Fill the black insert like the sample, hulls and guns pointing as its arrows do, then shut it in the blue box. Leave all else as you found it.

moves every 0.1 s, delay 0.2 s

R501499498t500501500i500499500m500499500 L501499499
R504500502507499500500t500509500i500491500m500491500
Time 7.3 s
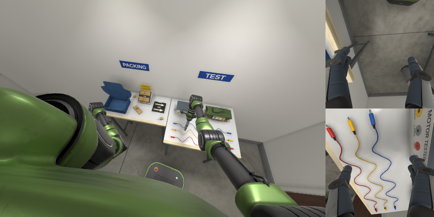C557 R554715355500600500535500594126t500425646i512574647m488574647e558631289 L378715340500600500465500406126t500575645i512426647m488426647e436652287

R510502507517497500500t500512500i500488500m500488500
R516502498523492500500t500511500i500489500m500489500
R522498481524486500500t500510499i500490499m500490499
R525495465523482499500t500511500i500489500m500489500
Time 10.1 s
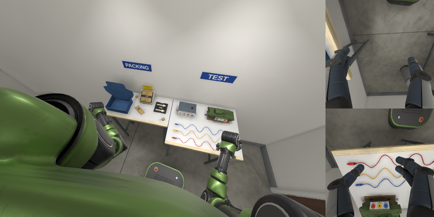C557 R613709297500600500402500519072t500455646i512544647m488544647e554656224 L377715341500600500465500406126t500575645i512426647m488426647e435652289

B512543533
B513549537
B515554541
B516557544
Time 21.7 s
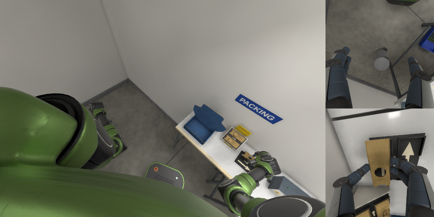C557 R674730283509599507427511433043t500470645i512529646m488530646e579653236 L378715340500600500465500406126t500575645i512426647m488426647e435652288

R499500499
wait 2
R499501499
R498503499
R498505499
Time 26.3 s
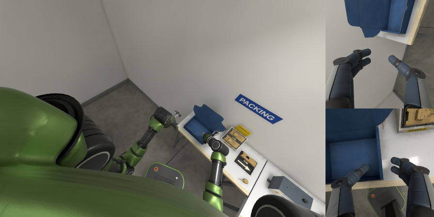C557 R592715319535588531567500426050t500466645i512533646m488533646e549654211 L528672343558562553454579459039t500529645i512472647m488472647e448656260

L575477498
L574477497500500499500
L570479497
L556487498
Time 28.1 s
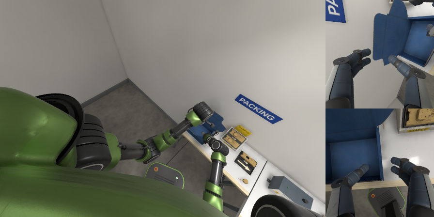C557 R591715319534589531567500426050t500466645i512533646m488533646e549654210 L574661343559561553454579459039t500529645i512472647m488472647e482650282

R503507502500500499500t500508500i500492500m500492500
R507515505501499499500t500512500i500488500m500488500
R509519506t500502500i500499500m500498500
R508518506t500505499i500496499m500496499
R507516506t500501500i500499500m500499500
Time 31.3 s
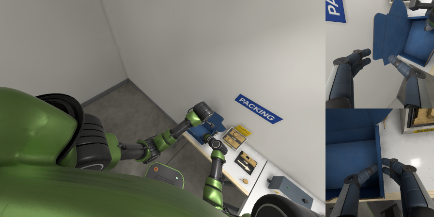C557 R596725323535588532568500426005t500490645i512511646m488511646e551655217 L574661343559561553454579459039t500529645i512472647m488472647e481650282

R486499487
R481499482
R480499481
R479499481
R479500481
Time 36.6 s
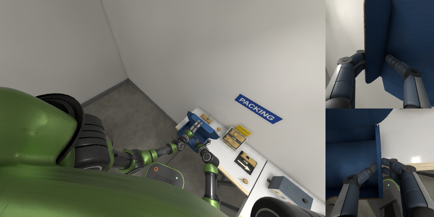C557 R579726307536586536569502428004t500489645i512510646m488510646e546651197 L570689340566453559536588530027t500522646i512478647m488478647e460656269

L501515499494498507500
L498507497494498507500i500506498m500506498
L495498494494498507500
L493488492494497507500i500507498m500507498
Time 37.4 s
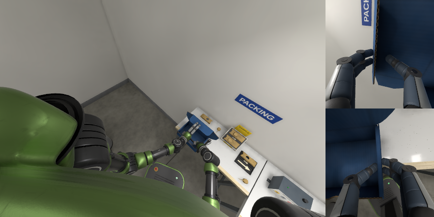C557 R579725308534588533568502427005t500489645i512511646m488510646e546651198 L567693337573474564519596518026t500522646i512479646m488479646e452656265

L497471495491500509500i500501500m500499500
L493473491492500508500i500497501m500497501
L489476489494500506500i500496501m500496501
L487478488496500505500m500497501
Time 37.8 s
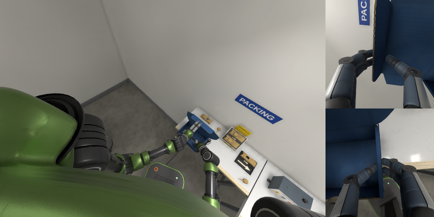C557 R579726308535588532568501426004t500489645i512511646m488510646e547651198 L567684336574489566508599508022t500522646i512483645m488483645e447656263

L490484491
L494491495499500501500
hold
hold
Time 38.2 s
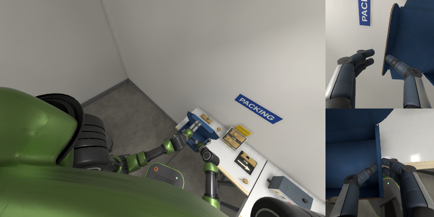C557 R579726308535588532568500426005t500489645i512511646m488510646e547651198 L563676332575498566501600502025t500522646i512480646m488480646e442655261

hold
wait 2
L501500500
hold
hold
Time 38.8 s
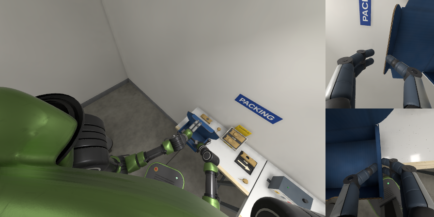C557 R579726308535588532567500426004t500489645i512511646m488510646e547651198 L562676332575498567501600501025t500522646i512480646m488480646e441655261

hold
Rt500512495i500490496m500491497 L490501494499500500500t500503500i500496500m500496500
R500500500t500505498i500496499m500497499 L479502492497500499500t500507500i500492500m500492500
Rt500499500i500501500m500501500 L463508502490501496500m500493500
R499498499t500498500i500502500m500502500 L450512517483502492500
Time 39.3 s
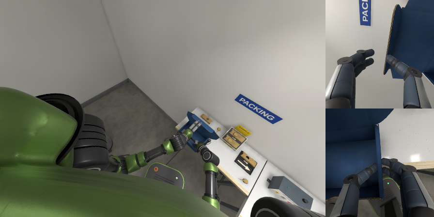C557 R579726307535588532567500426005t500489645i512511646m488511646e547651198 L562676332575499567501600501026t500523646i512479646m488479646e441655261

R497493498t500497500i500503500m500503500 L441516529478502489500
R495487495t500496500i500504500m500504500 L438516534476502487500
R494473494499498499500t500488500i500511500m500511500 L438515535475502487500
R495461495497495498500t500481500i500519500m500518500 L438514534475502486500
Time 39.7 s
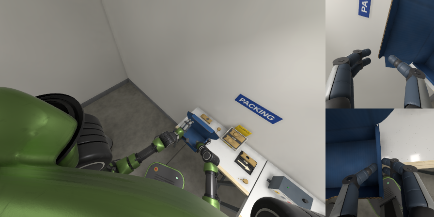C557 R579725307535588532568500426010t500487645i512513646m488513646e547651197 L547680336576505565507598484040t500529646i512472646m488472646e434653252

R503449503496490497500t500475500i500524500m500524500 L438514534475502486500
R513443510495485497500t500473500i500528500m500528500 L439514534476502486500
R530450513498481497500t500474500i500526500m500527500 L447512530480502488500
R545464510501478498500 L458510524484502491500
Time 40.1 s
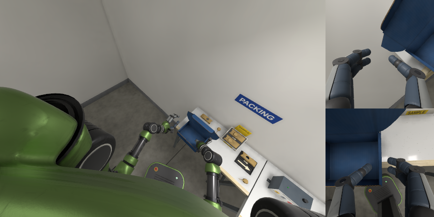C557 R578713306535588532572497430043t500469646i512529647m488529647e547650195 L525686348579512560521586454040t500529646i512472646m488472646e444653244

R555487494505477498500 L475507515490501495500
R559506478510476499500
R558519466515477498500
R556522463518478497500 L499499498
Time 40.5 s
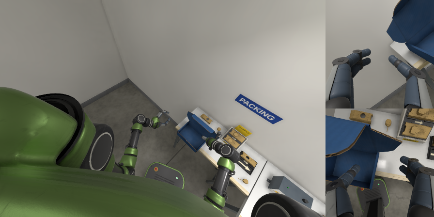C557 R591699309528587540586495450093t500444646i512554647m488554647e543653206 L510690356582514555530572437040t500529646i512472646m488472646e452655251

R544522469518481496500
R530521478515486497500
R516515488510492498500 L500500500
hold
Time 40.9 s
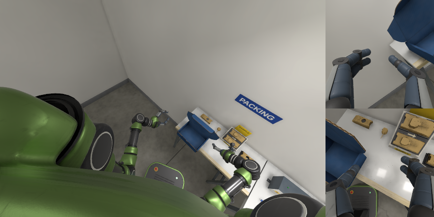C557 R610706299517576562597500475095t500443646i512555647m488555647e542655219 L509690357582515555530571436040t500529646i512472646m488472646e452655253

R501502498501499499500
hold
hold
hold
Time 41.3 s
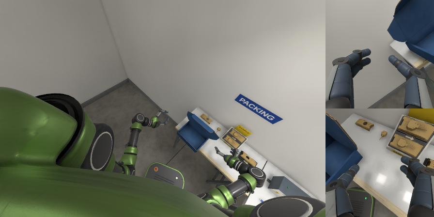C557 R614710296513570570598500482095t500443646i512555647m488555647e545655222 L508690357582515555530571436040t500529646i512472646m488472646e452655252

hold
B502502496
B510507483
B522514465
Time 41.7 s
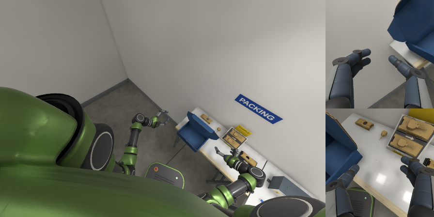C557 R614710296513570570598500482095t500443646i512555647m488555647e545655222 L509690357582515555530571436040t500529646i512472646m488472646e452655252

B531519451
B534521446
B532519450
B524515463
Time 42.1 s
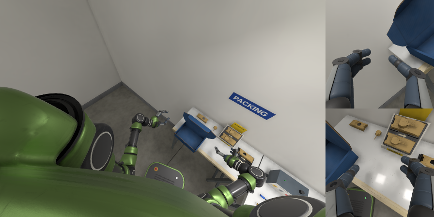C556 R614709297513570570598500482095t500443646i512555647m488555647e544655225 L508690358582515555530572437040t500529646i512472646m488472646e452655255

L502498495500500500500 B511507482
hold
hold
hold
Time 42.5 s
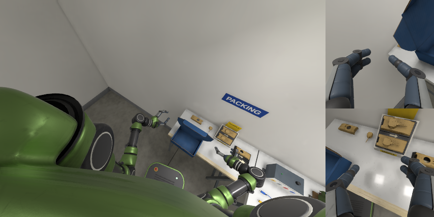C557 R614710293513571569598499482095t500443646i512555647m488555647e545655218 L509691355582515555530571436040t500529646i512472646m488472646e453655248

hold
hold
hold
hold
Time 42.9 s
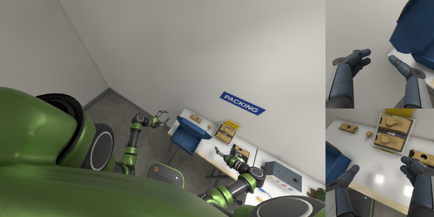C556 R614710297513570570598500482095t500443646i512555647m488555647e544655225 L508690358582515555530571437040t500529646i512472646m488472646e452655255

L499499498
hold
hold
hold
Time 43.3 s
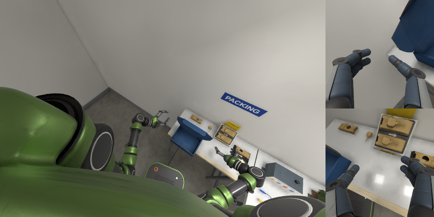C557 R614710295513571570598500482095t500443646i512555647m488555647e545655221 L509691356582515555530571436040t500529646i512472646m488472646e452655251

hold
R499496503502491496500
R498493507503482491500
R496495514505471486500
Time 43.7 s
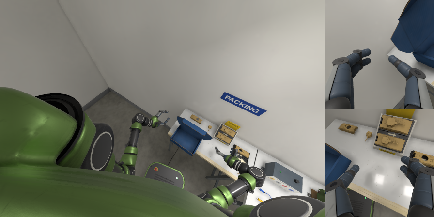C557 R614710296513570570598500482095t500443646i512555647m488555647e545655223 L509690357582515555530571436040t500529646i512472646m488472646e452655253

R493499521506464483500
R491502526507460481500
R491503528508459479500
R491503529508459478500
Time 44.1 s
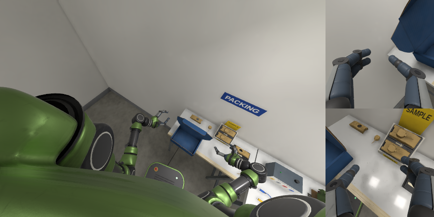C557 R613708300502566575598486510095t500443646i512555647m488555647e551656225 L509690357582515555530571436040t500529646i512472646m488472646e452655252

R490503529508459478500
R490503529507458479500
R491503529506457480500
R491502529505456482500
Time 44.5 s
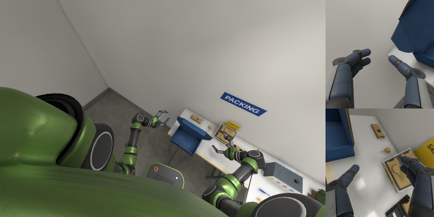C557 R609710310480561577575459552095t500443646i512555647m488555647e562656230 L508690357582515555530571436040t500529646i512472646m488472646e452655252

R490502529504456483500
R489502529505457483500
R489503530506457481500
R488503529507457481500
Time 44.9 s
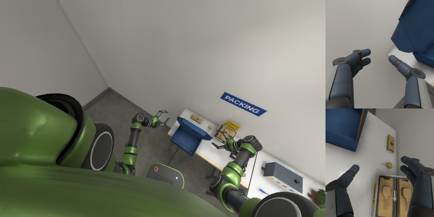C557 R605711321456563564529443577095t500443646i512555647m488555647e572654241 L508690357582515555530571436040t500529646i512472646m488472646e452655252

R487503529507457480500
R486503529507458480500
R486503529508458480500
R486503529508458481500
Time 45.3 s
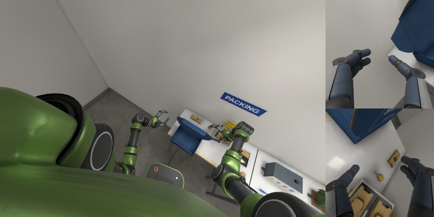C557 R601713330443571542474436573095t500443646i512555647m488555647e576650252 L508690356582515555530571436040t500529646i512472646m488472646e452655252

R485504528508458481500
R484504528508458480500
R483504528508458480500
R483504527508458480500
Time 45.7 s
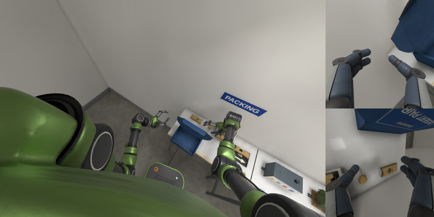C557 R596714340445581519429442541095t500443646i512555647m488555647e574648261 L508690356582515555530571436040t500529646i512472646m488472646e452655252

R482505527507458480500
R482505526508458480500
R482505526508458481500
R482505526508458481500
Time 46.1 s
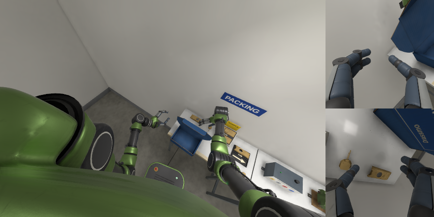C557 R591717350461592502408461493095t500443646i512555647m488555647e569646266 L508690356582515555530571436040t500529646i512472646m488472646e452655251

R482505526508458481500
R481506527508461482500
R481508528507465484500
R483512526505477489500
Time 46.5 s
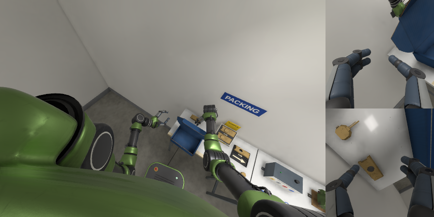C557 R585719359484599496418485444095t500443646i512555647m488555647e564646268 L508690356582515555530571436040t500529646i512472646m488472646e452655251

R486515520
R491512511
hold
hold
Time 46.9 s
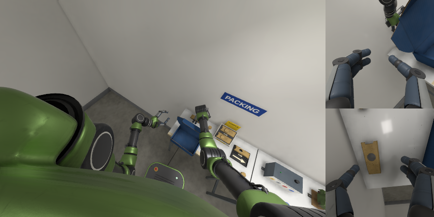C557 R580723369500600499439500421095t500443646i512555647m488555647e561644272 L509690356582515555530571436040t500529646i512472646m488472646e452655252

hold
hold
hold
R501500499
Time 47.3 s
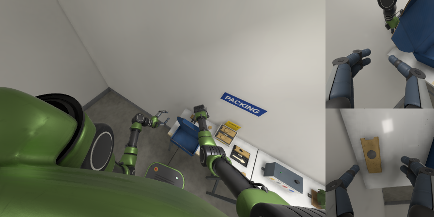C557 R579725370500600500439500421095t500443646i512555647m488555647e560643273 L508690356582515555530571436040t500529646i512472646m488472646e452655251

hold
hold
R501499499
hold
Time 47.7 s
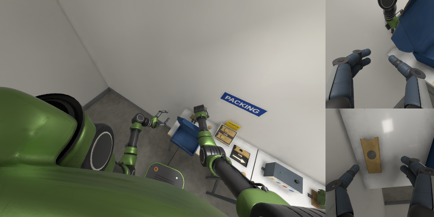C557 R579725370500600500439500421095t500443646i512555647m488555647e561643273 L508690356582515555530571436040t500529646i512472646m488472646e452655251

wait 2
R501508498500499500500
R502517498
R502521498
R501520498
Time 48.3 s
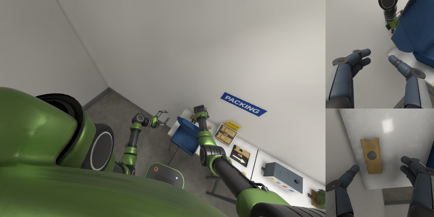C557 R579726370500600500440500420095t500443646i512555647m488555647e561643274 L508690356582515555530571436040t500529646i512472646m488472646e452655252

R500518498
R500516499
R500510498
R500504499
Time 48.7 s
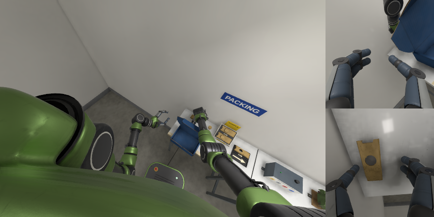C557 R580733370500600500440500420095t500443646i512555647m488555647e561641277 L508690356582515555530571436040t500529646i512472646m488472646e452655251

hold
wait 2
Rt500505500i500495500m500495500
hold
Ri500495500
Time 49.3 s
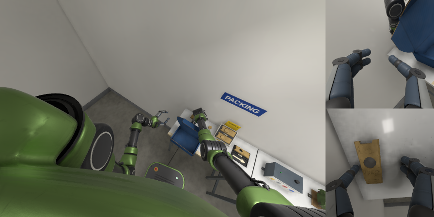C557 R580736370500600500440500420095t500443646i512555647m488555647e561640279 L508690356582515555530571436040t500529646i512472646m488472646e452655251

Rt500505500i500495500m500495500
Rt500505500i500495500m500495500
Rt500505500i500495500m500495500
Rt500505500i500495500m500495500
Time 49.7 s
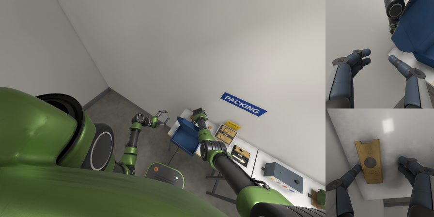C557 R580736370500600500440500420083t500449646i512549647m488549647e561640279 L508690356582515555530571436040t500529646i512472646m488472646e452655251

Rt500505500i500495500m500495500
Rt500505500i500495500m500495500
Rt500505500i500495500m500495500
Rt500505500i500495500m500495500
